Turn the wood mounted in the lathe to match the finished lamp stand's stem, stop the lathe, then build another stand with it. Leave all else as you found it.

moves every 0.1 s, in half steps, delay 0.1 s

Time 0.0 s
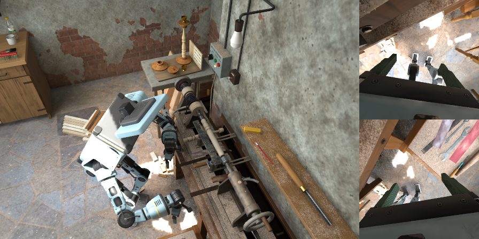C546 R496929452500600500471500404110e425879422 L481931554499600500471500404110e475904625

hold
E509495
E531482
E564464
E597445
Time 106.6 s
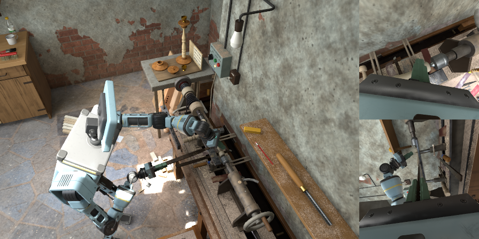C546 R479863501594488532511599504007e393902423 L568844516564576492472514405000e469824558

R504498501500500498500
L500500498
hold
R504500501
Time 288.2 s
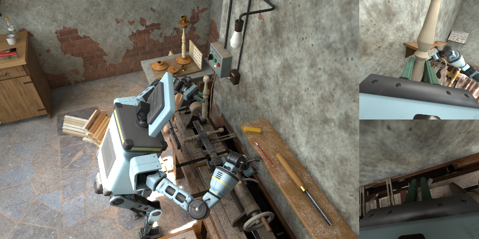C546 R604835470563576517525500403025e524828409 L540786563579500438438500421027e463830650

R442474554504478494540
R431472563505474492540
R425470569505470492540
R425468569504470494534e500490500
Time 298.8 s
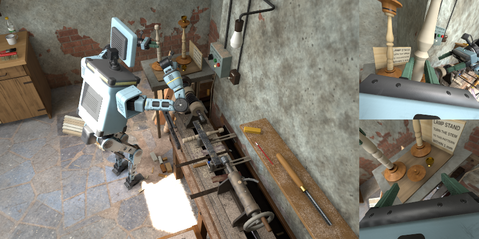C546 R486813690517562577598500478109e503823590 L461797733596500472472501404027e349836778

L500500500
L500502500
L500504500
L499504502497500501500
L499504502
L499504502
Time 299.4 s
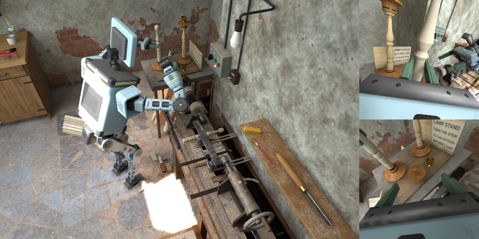C546 R486813690517562577598500478109e503823590 L461798733596500472472500404027e349837778

L502504501
L502504501
hold
hold
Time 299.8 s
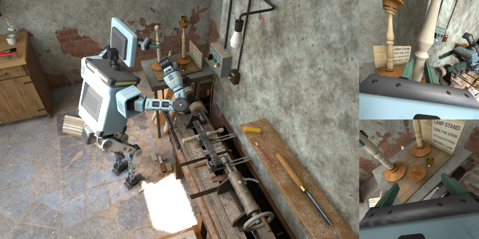C546 R486813690517562577598500478109e503823590 L461799734596500472472500404027e349838778

hold
L498500499
L498502499
hold
L500502500
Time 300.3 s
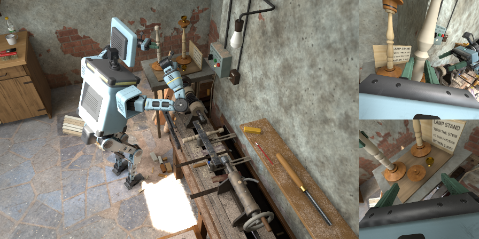C546 R486813690517562577598500478109e503823590 L461800734596500472472500404027e348838778

L500504500499500502500
L500508500
L500510500501500503500
L500516500
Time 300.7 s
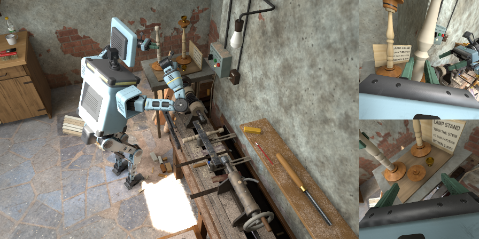C546 R486813690517562577598500478109e503823590 L461800734596500472472499404027e348838778

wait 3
L502520501500500507500
L502522501
L502524501
L503528502502500508500
L503528502
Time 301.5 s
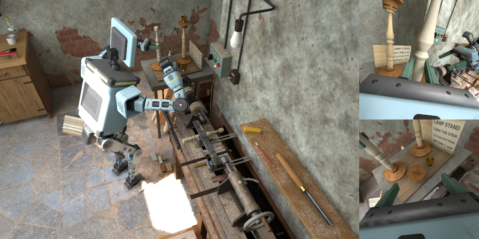C546 R486813689517562577598500478109e503823590 L460800733596499472472501404027e348839778

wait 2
L509522508500500507500
L513518516
L512520515501500506500
L506522509
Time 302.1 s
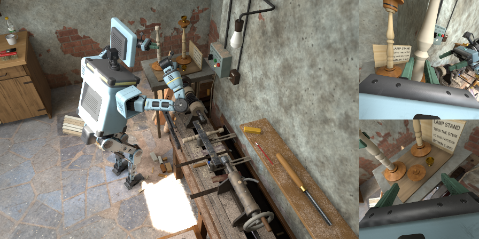C546 R486813689517562577598500478109e503823590 L462800735596500471471498404027e348838778

L506524506
hold
hold
L500526500504498508500
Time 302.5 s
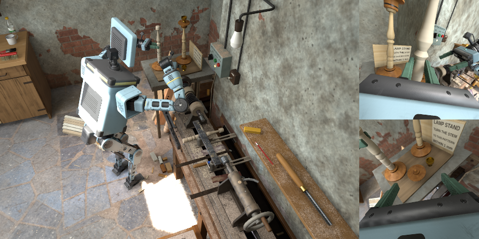C546 R486813689517562577598500478109e503823590 L462800735596499471471499404027e348839778

L496528495
L496530495503498509500
L499532497
hold
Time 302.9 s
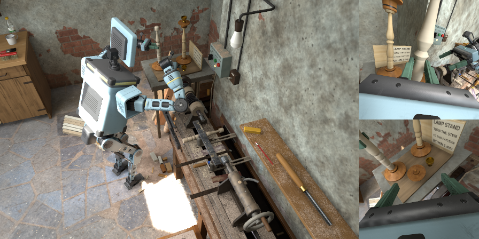C546 R486813689517562577598500478109e503823590 L461800733596499472472501404027e348839778

hold
hold
L511526509499500509500
L514520514
L513522513501500506500
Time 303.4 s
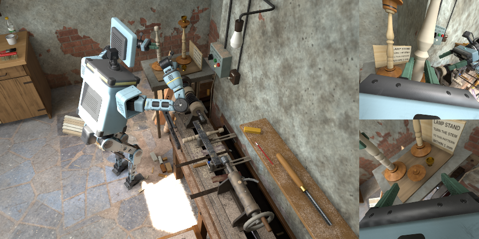C546 R486813689517562577598500478109e503823590 L461800734596500472472499404027e348839778

L509524508
hold
hold
L513522513
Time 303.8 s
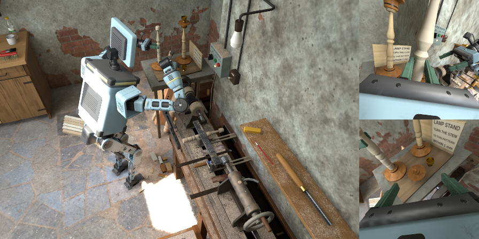C546 R486813689517562577598500478109e503823590 L462800734596499471471498404027e348839778

L517518521
L517522518
L511524512
L509526508
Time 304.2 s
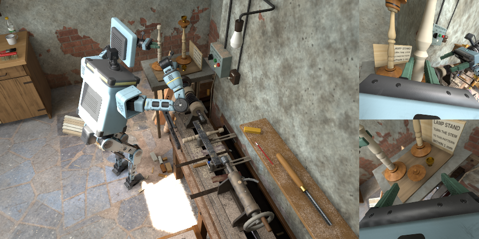C546 R486813689517562577598500478109e503823590 L463800736596499471471497404028e349839778

L509526508
hold
hold
L498514496505498503500
L488502485506498502500e494494501
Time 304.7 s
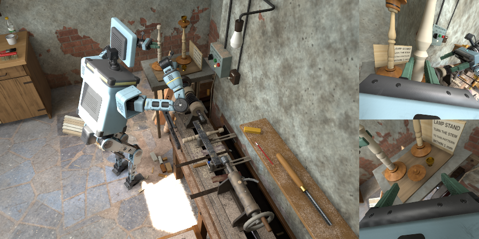C546 R486813689517562577598500478109e503823590 L462800736596499471471498404028e348839778

L489500483e496492502
Le499496502
hold
hold
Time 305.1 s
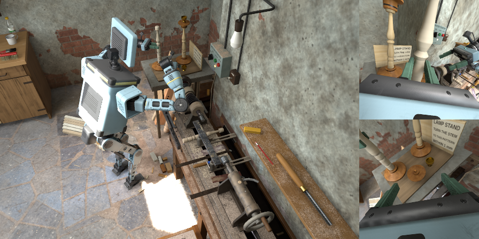C546 R486813690517562577598500478109e504823590 L461800734596500472472501404027e348838778

L499498497
L499496497
L499494497
L500492500
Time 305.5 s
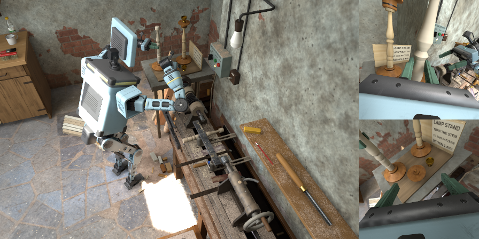C546 R486813690517562577598500478109e504823590 L461800733596501472472499404027e348838778

hold
hold
hold
L500500500
L500504500
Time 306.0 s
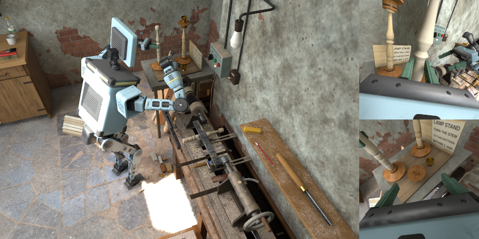C546 R486813690517562577598500478109e504823590 L461799734596501472472500404027e348837778

hold
L500502500
L498502499
L498504499
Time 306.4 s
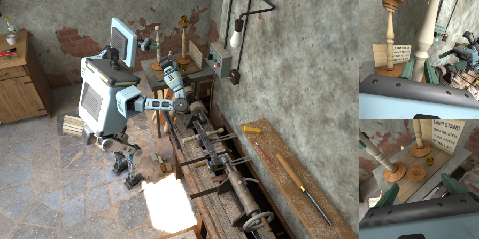C546 R486813690517562577598500478109e504823590 L461800734596501472472500404027e348838778

L500504500
L500506500501500503500
L502508501499500504500
L502510501
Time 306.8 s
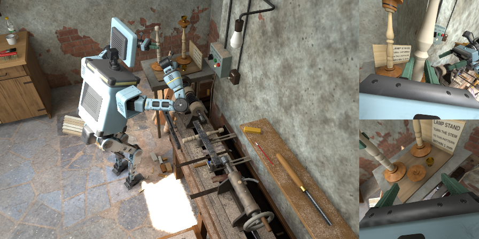C546 R486813690517562577598500478109e504823590 L461800734596501472472500404027e348838778

L502512501
L500514500501500506500
L500516500
L502518501
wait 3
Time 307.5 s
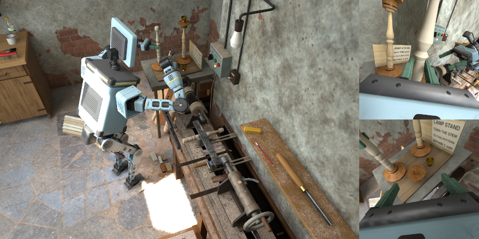C546 R486813690517562577598500478109e504823590 L461800734596501472472500404027e348838778

L502514501
L503510502501500503500
L503506502499500502500
L503502502
L503502502500500500500
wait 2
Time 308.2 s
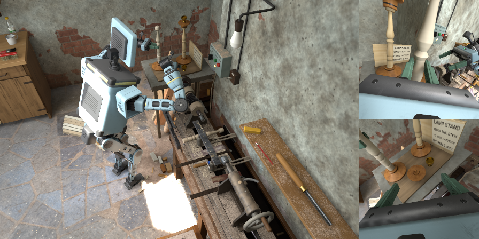C546 R486813690517562577598500478109e504823590 L461800734596500471471499404027e348838778

L502502504
L501500506
hold
hold
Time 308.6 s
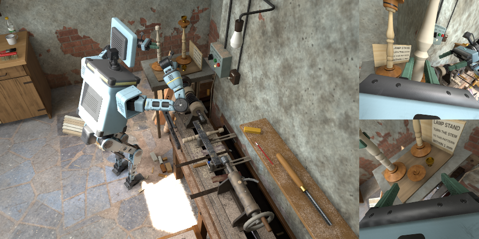C546 R486813690517562577598500478109e504823590 L461800734596500471471498404027e348838778

L499502502
L500504500
L502506501503498502500
L502508501
L502510501502500504500
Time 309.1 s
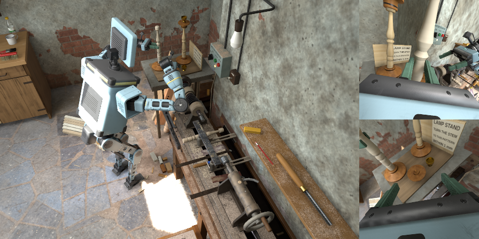C546 R486813690517562577598500478109e504823590 L461800734596500472472499404027e348838778

L502512501
L503514502
L503516502504500505500
L503518502503500507500
L503520502
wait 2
L501520503501500506500
L498520503501500503500
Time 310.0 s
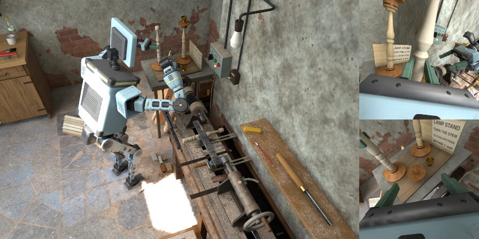C546 R486813689517562577598500478109e504823590 L461800734596500472472499404027e348838778

L497520505501500503500
L497520505499500504500
hold
hold
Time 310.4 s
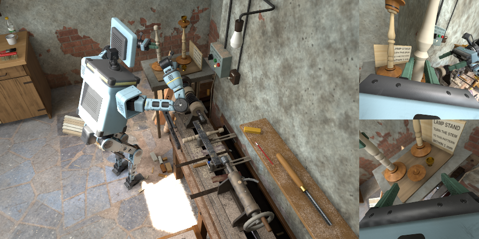C546 R486813690517562577598500478109e504823590 L460800735596498472472498404027e346840778

L503516499501500506500
L503514499
L503510499502500504500
L503508499
L500506500
L500504500
hold
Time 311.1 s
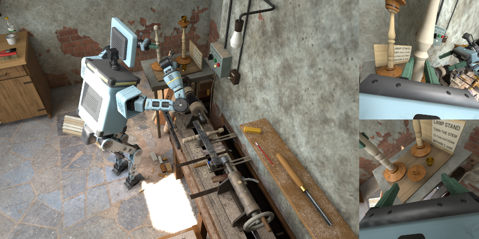C546 R486813690517562577598500478109e504823590 L460800735596499472472498404027e347839778

hold
L501502498
L503502499503500502500
L504498498
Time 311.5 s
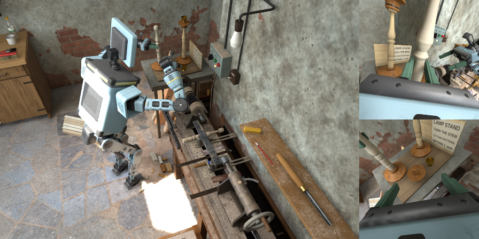C546 R486813690517562577598500478109e504823590 L460800735596500472472498404027e347839778

L504496498503500502500
L505492496503500502500
L502490497503500502500
L502490497502500501500
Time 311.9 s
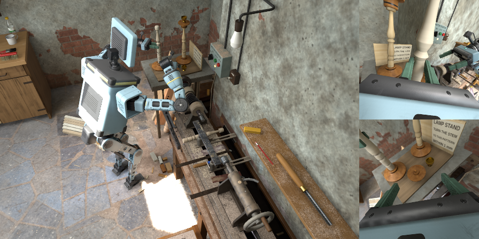C546 R486813690517562577598500478109e504823590 L461800734596503472472499404027e349837779

hold
L500496500
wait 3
L496498499499500497500
L493496500499500494500
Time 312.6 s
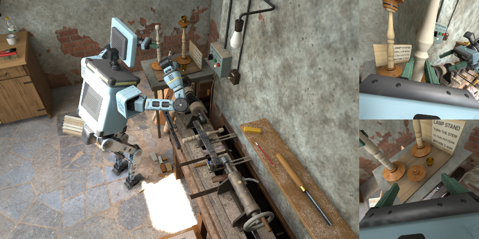C546 R486813690517562577598500478109e504823590 L461799734596503472472500404027e349836779

L492496502500500493500
L492496502500500493500
L492498502499500494500
L493498500499500494500
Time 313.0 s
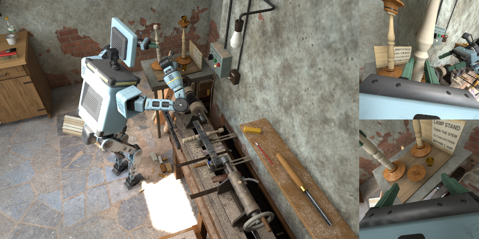C546 R486813690517562577598500478109e504823590 L460799734596499472472500404027e347838779

L496498499498500496500
hold
hold
R493500507500498500460
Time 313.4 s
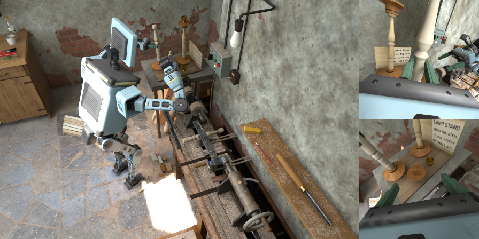C546 R486813690517562577598500478109e504823590 L459798735596497472472500404027e346839778

R483500515503498499460 L503498499500500500500
R471500529506496499460 L504500501501500503500
R459498540506494499464 L506500499
R448498552507492500500 L506498499501500503500
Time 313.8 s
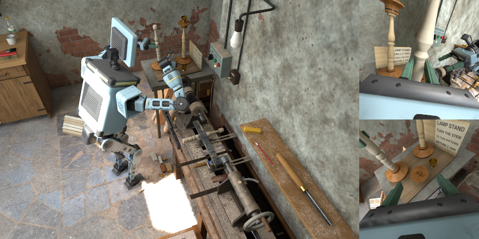C546 R482813694516560578598500480074e504823597 L460799734596499472472500404027e347838778

R442498558508490498500 L506498499502500504500
R439498560508488498500 L506500499502500504500
R439498560510490499500 L505500496499500504500
R442500558510492499500e492498562 L504500498e502488501
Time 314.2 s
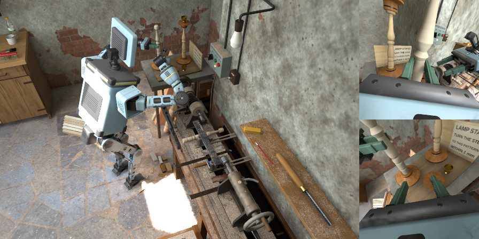C546 R469813707510555583599500488059e504823612 L461799734596502472472500404027e349837779

R448502557508492498500 L503500499501500503500e499488502
R460508553506492499500 L502504501
R475516548504494501500 L502506501
R488524543503498499500
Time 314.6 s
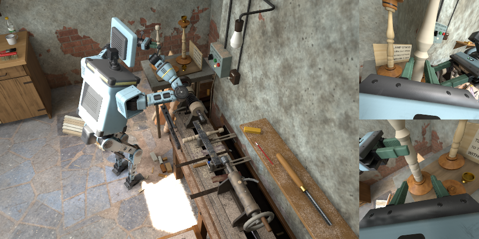C546 R459814719505551586600500494059e502824623 L462800734596504472472499404027e349836779

R498528539 L501502498
R501528534
R503524528
R501516520 L500500500
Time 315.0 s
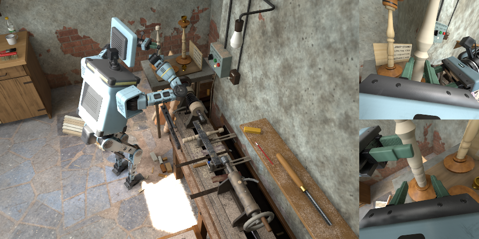C546 R458820727505550586600500494059e500828628 L462800734596504472472500404027e349836779

R501510513
hold
hold
hold
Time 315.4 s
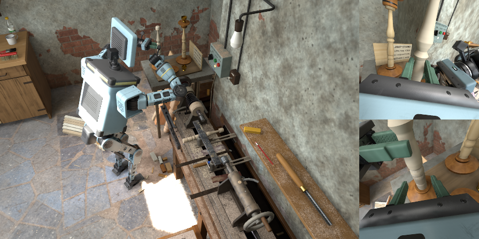C546 R458821730505550586600500494059e500829629 L462800734596504472472499404027e348836779

R500500500
R500500500500500500491
R500504507
R500508514
R502512518
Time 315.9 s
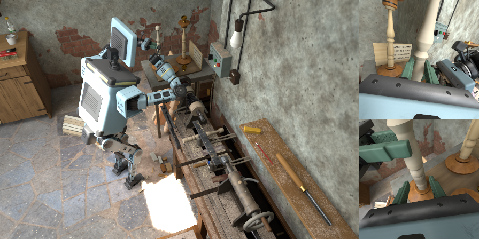C546 R458822731505550586600500494050e499829630 L462800734596504472472500404027e348836779

R503514521
R503514521
R503512521
R501512520
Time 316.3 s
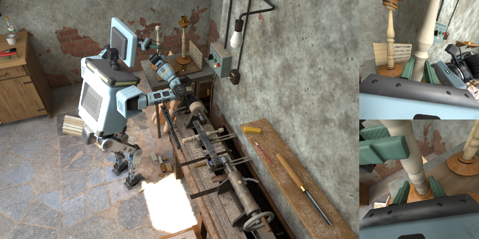C546 R459825736505550586600500494050e498831633 L462800734596504472472499404027e348836779

R502510516
R502506508
R501500503
hold
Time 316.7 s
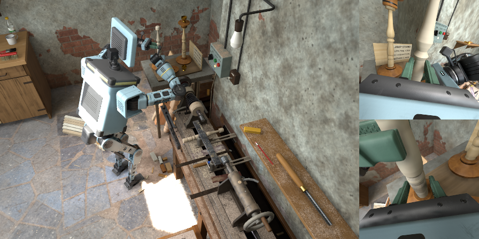C546 R459827738505550586600500494050e498832634 L462800734596504472472499404027e348836779

R500498500500500500460
R500500500500500500460
R500500500500500500460
R500500500500498500466
hold
